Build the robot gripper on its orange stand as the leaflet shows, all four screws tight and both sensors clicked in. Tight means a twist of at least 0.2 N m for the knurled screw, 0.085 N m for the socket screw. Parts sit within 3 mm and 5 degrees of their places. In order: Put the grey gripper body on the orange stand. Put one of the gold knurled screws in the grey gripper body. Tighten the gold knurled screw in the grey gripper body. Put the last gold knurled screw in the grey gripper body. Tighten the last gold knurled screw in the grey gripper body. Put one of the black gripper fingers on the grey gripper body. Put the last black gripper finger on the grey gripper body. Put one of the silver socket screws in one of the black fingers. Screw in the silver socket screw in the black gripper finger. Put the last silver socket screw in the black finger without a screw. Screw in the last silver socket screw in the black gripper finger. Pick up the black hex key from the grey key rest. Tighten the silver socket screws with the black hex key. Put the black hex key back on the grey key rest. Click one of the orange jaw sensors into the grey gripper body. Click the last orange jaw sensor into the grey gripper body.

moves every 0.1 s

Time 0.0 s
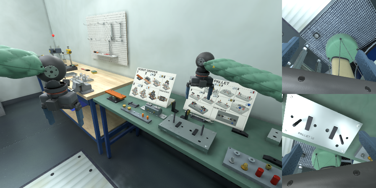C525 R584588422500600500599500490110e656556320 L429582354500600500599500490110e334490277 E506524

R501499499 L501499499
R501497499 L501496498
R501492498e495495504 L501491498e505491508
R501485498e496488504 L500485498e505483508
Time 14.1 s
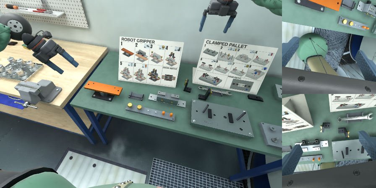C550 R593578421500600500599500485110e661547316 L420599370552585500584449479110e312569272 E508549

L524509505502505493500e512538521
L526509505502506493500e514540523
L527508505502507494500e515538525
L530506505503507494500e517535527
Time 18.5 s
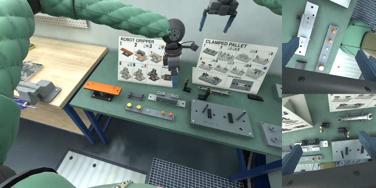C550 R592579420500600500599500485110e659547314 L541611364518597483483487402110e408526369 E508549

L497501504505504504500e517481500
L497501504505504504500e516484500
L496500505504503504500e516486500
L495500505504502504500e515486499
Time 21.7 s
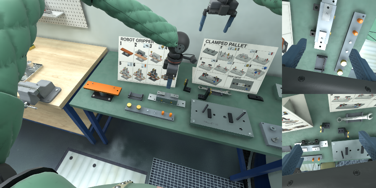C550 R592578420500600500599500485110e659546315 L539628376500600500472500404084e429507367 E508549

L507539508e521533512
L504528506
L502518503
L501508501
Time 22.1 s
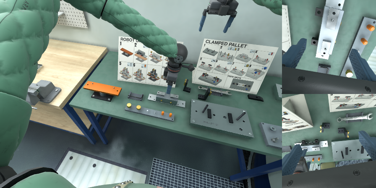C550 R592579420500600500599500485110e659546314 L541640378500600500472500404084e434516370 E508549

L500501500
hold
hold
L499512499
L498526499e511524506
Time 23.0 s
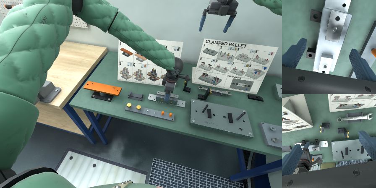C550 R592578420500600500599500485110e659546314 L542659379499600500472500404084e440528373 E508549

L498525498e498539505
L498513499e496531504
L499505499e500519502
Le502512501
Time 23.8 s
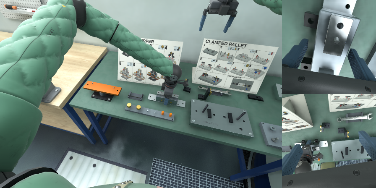C550 R592578420500600500599500485110e659546314 L541667379499600500472500404067e438539374 E508549

L499498499500500500460
L499498499500500500460
L499498499500500500490
L499498499500500500490
L499498499500500500490
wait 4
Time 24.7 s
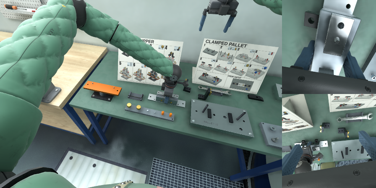C550 R592578420500600500599500485110e659546314 L542667379499600500472500404050e438539374 E508549

L498487499500500500500
L496476499500498499500
L489468501501491499500e487485498
L479464503501482500500e481483497
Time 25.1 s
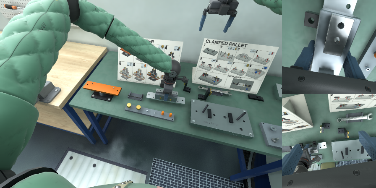C550 R592578420500600500599500485110e659546314 L538659379500600500482500402050e434534373 E508549

L470471504500474500500e474486496
L463482505500469500500e471493496
L459488506500466500500e469495495
L460489506500466500500e462507495
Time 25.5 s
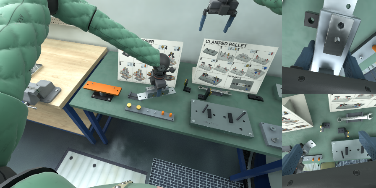C550 R592578420500600500599500485110e659546314 L523653382500600500529500404050e420527371 E508549

L460490505500466500500e456518494
L458490505500465500500e458513492
L459490506500465500500e465505491
L460489505500466500500e469499490
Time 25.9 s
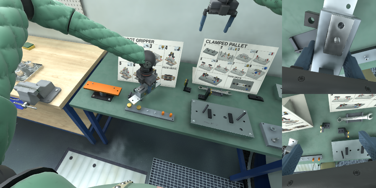C550 R593578420500600500599500485110e660546314 L506651384499600500574500433050e401529367 E508549

L461490504501467500500e462510488
L460490505501466500500e457521486
L459491506500466500500e461515485
L459491506500466500500e468504485
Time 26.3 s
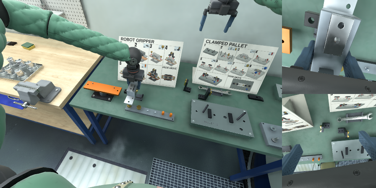C550 R593578420500600500599500485110e660546314 L488648387500600500598500479050e382532360 E508549

L459490505500466500500e472502485
L460489505500466500500e472501484
L460490505500465500500e472501483
L461491504500466500500e471512482
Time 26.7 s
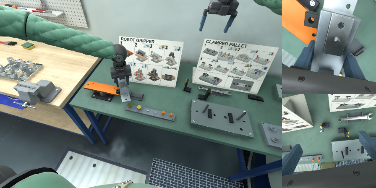C550 R593578420500600500599500485110e660546314 L471646390500600500595500531050e367532351 E508549

L461491505500466500500e468520480
L459493505500465500500e471517480
L461494505501466500500e477508482
L461494505501466500500e481505483
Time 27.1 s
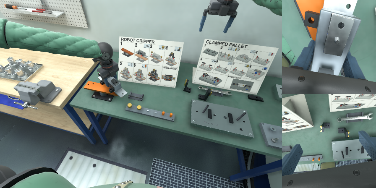C550 R593579420500600500599500485110e661546314 L454645392500600500566500575050e352538340 E508549

L463494505500467500500e483504484
L466495504500470500500e487505487
L474498503500477501500e493505493
L482500502500484501500e496505497
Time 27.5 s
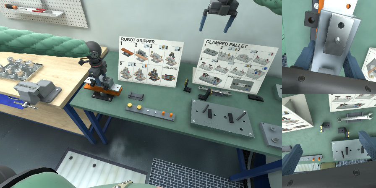C550 R593578420500600500599500485110e661546314 L440645395500600500530501595050e343538332 E508549

L493499500500493500500e503504503
L499497499e506501506
Le507502507
hold
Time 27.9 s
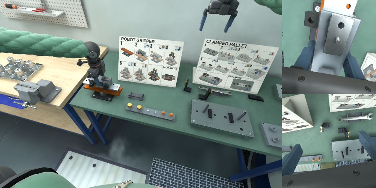C550 R593578420500600500599500485110e660546314 L439646395500600499527501596050e342539330 E508549

hold
hold
hold
hold
L502495499
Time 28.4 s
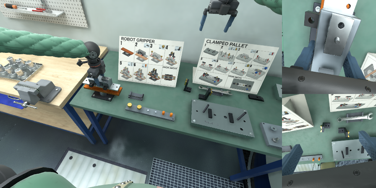C550 R593578420500600500599500485110e661546314 L439646395500600499527501596050e342539330 E508549

L503495498
hold
hold
hold
L501496499
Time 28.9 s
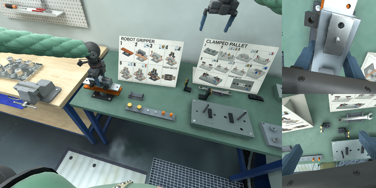C550 R593578420500600500599500485110e660546314 L439646395500600500527501596050e342539331 E508549

L501498499
L501500499
L501500499
L501500499501499500500
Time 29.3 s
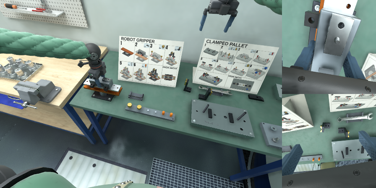C550 R593578420500600500599500485110e660546314 L440648395500600500527500596050e343540331 E508549

L501500498
L500500498
L500500498
L500502498
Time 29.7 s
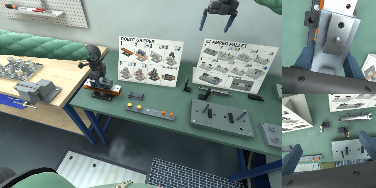C550 R593578420500600500599500485110e660546315 L440649395501600501526499597050e342541332 E508549

L500504499
L501495499
L500495499
hold
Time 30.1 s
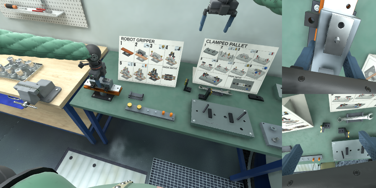C550 R593578421500600499599500485110e660546315 L440649395500600500526500596050e343541331 E508549

hold
hold
L501495498
hold
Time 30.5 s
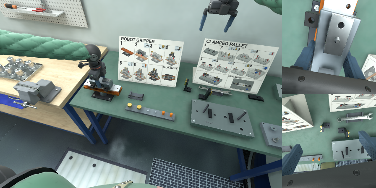C550 R593578420500600500599500485110e660546314 L440649395500600500526500597050e343541331 E508549

L501496498
L501497499
L501498499
hold
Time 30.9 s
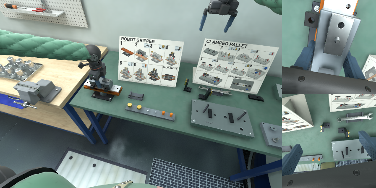C550 R593578420500600500599500485110e661546314 L440650395500600500526500596050e343541331 E508549

L502497499500500500500
hold
L502496499
hold
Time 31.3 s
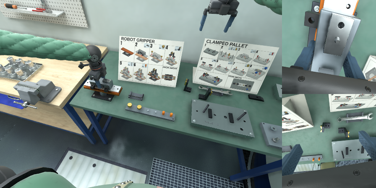C550 R593578420500600500599500485110e661546314 L440650395500600500527500596050e343541332 E508549

L502496499
L502496499
L502497499
hold
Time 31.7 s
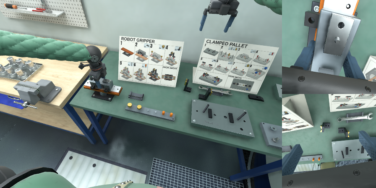C550 R593578420500600500599500485110e661546314 L440651395500600500526500596050e343541332 E508549

L502496499
L502496499
hold
L502497499
hold
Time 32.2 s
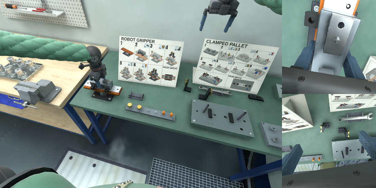C550 R593578420500600500599500485110e661546314 L440651395500600500527500596050e343542332 E508549

hold
L501497499
L501498499500501500500
hold
L500497498500502500500
L500497498500501500500
L501497499500500500500
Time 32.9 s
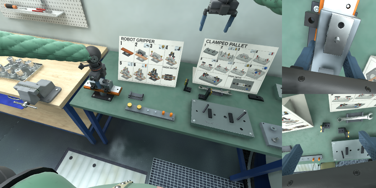C550 R593578420500600500599500485110e660546315 L439651395500600500527500596050e343542332 E508549

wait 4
L501497498
hold
L500498499
L499497499
L500497500
L501497500500500500500
L501498501
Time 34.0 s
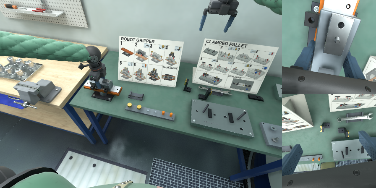C550 R593578420500600500599500485110e660546315 L439651395500600500527500596050e343542332 E508549

L501497501
L502497501
L503497501
L504497501
L504497500
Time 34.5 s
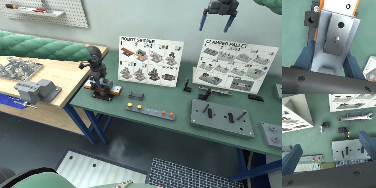C550 R593578421500600500599500485110e660546315 L440651396500600500527500596050e344542333 E508549

R502499498 L503497499
L502497498
L501497497
L500496497
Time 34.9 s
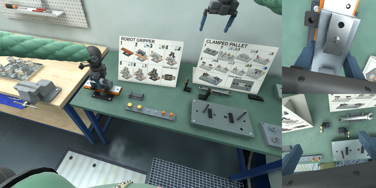C550 R593578420500600500599500485110e661546314 L439651395500600500527500596050e343542332 E508549

L499496497
L499497497
L499497498
hold
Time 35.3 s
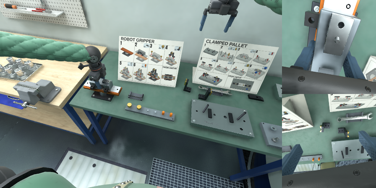C550 R593578420500600500599500485110e660546314 L439651395500600500527500596050e342542331 E508549

L500497496
hold
L499498496
L499498495
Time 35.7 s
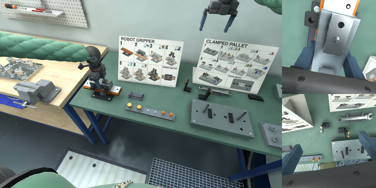C550 R593578420500600500599500485110e660546314 L439651394500600500527500596050e342542331 E508549

L498498494
hold
L499498497499500501500
L500499498499500502500
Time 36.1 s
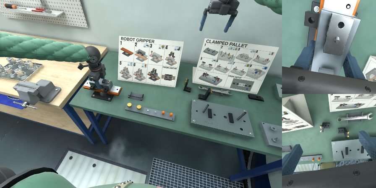C550 R593578420500600500599500485110e660546314 L439651395500600500527500596050e342542330 E508549

L500500499500500502500
L499500499501500502500
L499500498
hold
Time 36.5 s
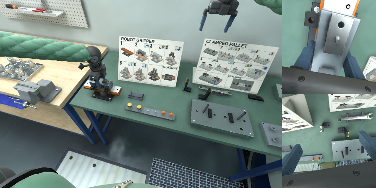C550 R593578420500600500599500485110e660546315 L439651395499600500527500596050e343542332 E508549

L499499498
hold
L499498498
hold
hold
L500497498
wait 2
L498496498
